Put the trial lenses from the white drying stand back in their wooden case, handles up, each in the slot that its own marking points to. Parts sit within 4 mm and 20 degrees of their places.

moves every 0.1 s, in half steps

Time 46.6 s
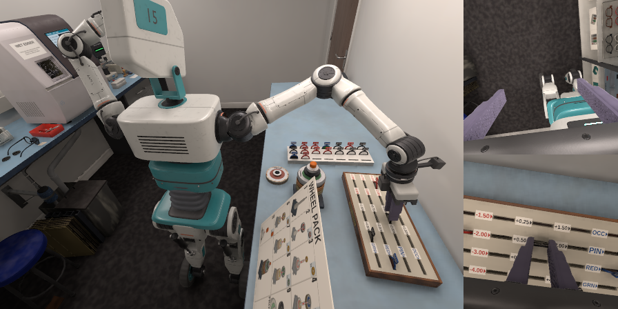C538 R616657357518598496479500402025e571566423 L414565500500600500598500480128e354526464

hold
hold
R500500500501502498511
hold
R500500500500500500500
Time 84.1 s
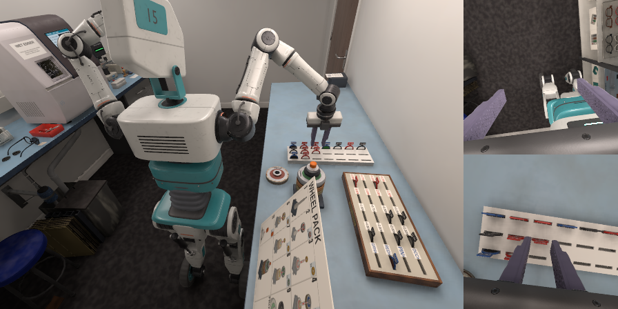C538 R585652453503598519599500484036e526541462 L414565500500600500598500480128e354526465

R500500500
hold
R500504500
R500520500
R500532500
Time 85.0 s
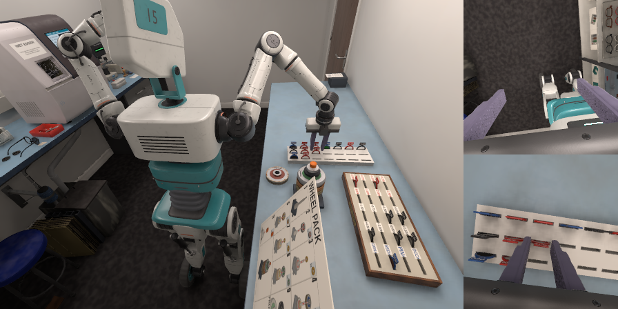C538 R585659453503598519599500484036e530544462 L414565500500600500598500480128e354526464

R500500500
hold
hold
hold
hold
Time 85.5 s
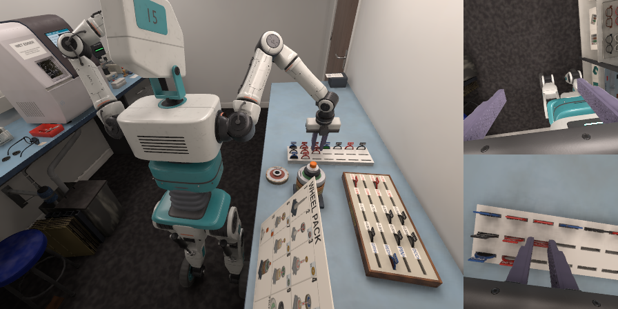C538 R585659453503598519599500484025e530544462 L414565500500600500598500480128e354526465

hold
hold
R500494500
R500472500e487484494
R500448500500502500500
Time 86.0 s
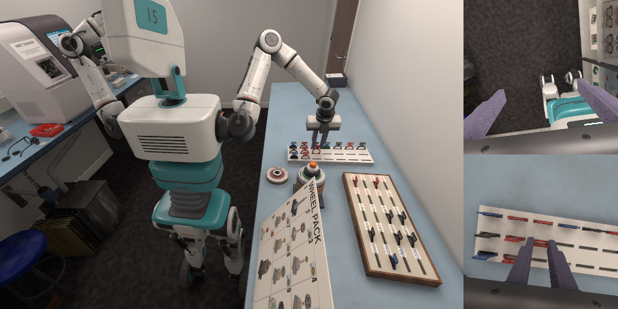C538 R585654453503598519599500483025e529542462 L414565500500600500598500480128e354526465

R501432498500508500500
R503426493500516500500
R513430477500528500500
R522442459500540500500
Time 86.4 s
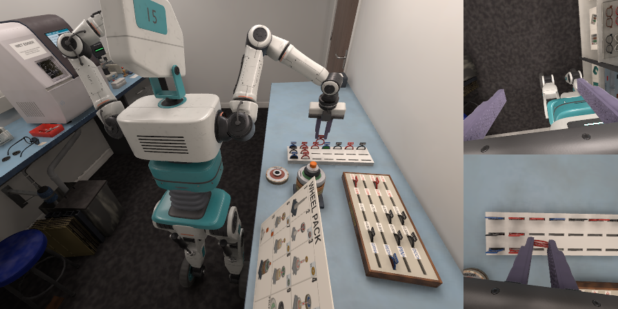C538 R587639449507598518594499467025e521538462 L414565500500600500598500480128e354526465

R531460440502548501500
R540476426502554501500e529500485
R543486421499558502500e537506487
R544488419497558501500
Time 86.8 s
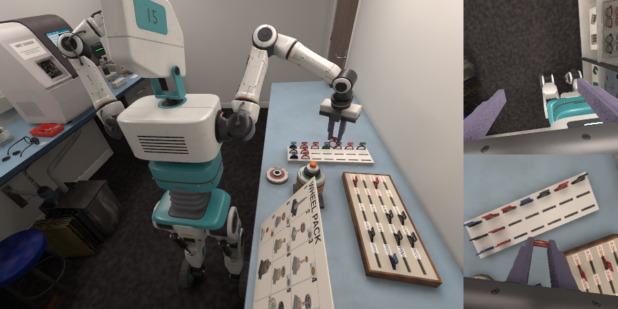C538 R596633433513598514572501431025e526538459 L414565500500600500598500480128e354526465

R543492421498558499500
R542498423499560497500
R543502421500560500500
R543506421500558500500
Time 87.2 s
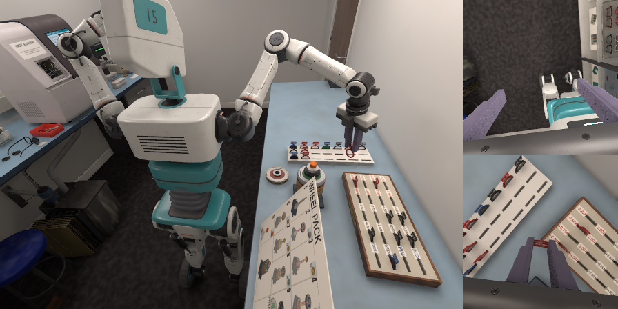C538 R605633415517598507534501406025e537543457 L414565500500600500598500480128e354526464

R542510423498556499500
R538514427498552499500e548526479
R533524436499548497500
R528538447499542497500
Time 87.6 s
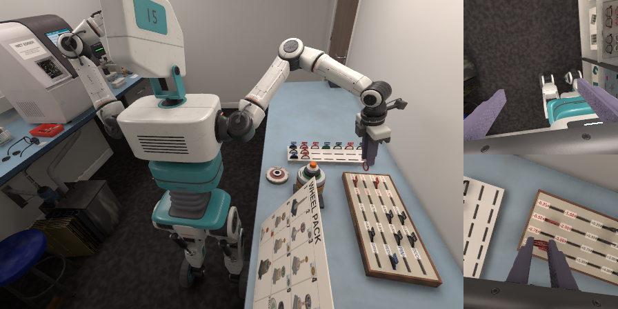C538 R613638400519598499495500400025e548550452 L414565500500600500598500480128e354526464

R518550467500534500500
R510556485500528500500
R503550493
R499538497
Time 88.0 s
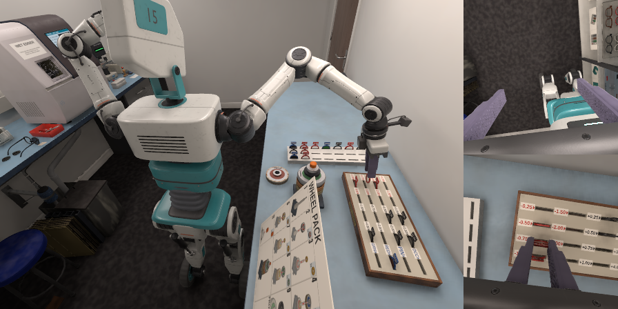C538 R615649396518598496479500402025e554557451 L414565500500600500598500480128e354526464

R500520500500500500500
R500506500
R499500502
hold
hold
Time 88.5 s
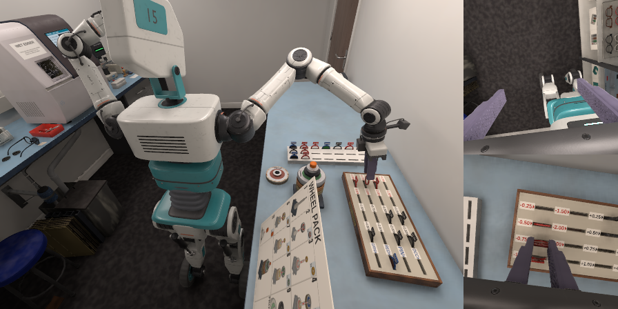C538 R615650396519598496479500402025e555558451 L414565500500600500598500480128e354526465

R497504501
R497508501
R497510501
R498510499
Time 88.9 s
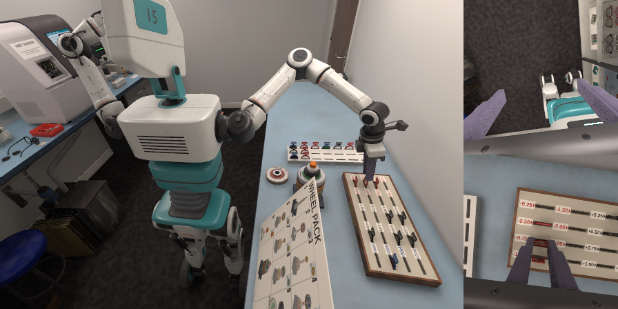C538 R615652396518598496479500402025e555558451 L414565500500600500598500480128e354526465

R500510500
R500512500
R500512500
R500510500
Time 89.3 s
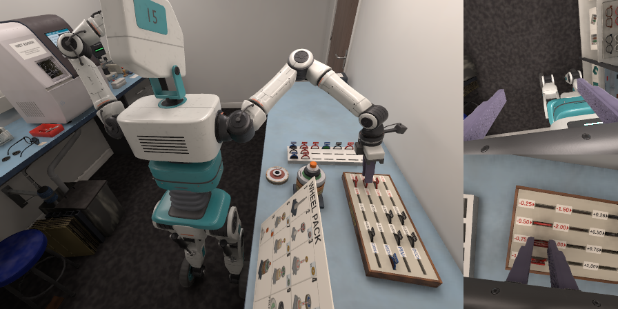C538 R615655396519598496479500402025e556559451 L414565500500600500598500480128e354526465

R500510500
R500512500
R500512500
R500508500
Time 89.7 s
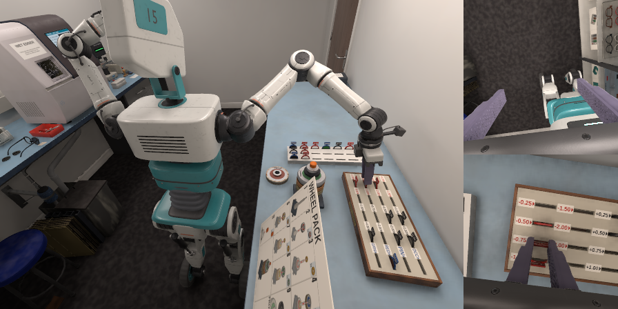C538 R615657396519598496479500402025e557560451 L414565500500600500598500480128e354526465

R500504500
hold
hold
R500500500500500500511
hold
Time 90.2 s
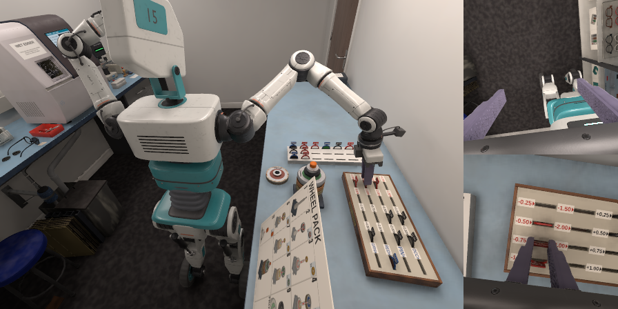C538 R615657396518598496479500402027e557560450 L414565500500600500598500480128e354526465

hold
hold
R500496500
R500476500
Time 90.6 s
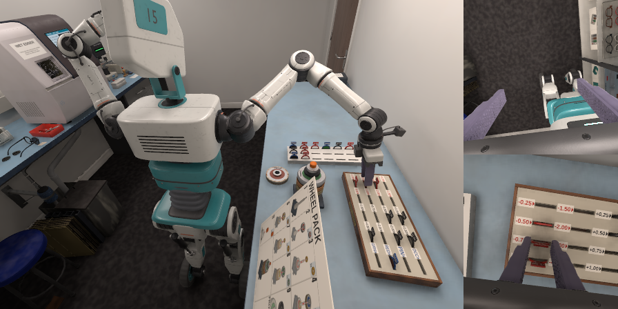C538 R615656396518598496479500402036e557560451 L414565500500600500598500480128e354526465

R501452503500496500500
R503438512502484501500e484470497
R505436527504472502500e482464491
R509444546505462504500
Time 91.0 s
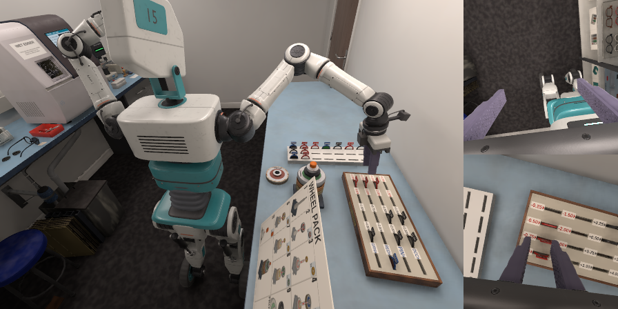C538 R616643401518598500494502400036e553554450 L414565500500600500598500480128e354526465

R513456564505456504500
R516468577505450504500
R518478587505446504500
R516486586504444502500
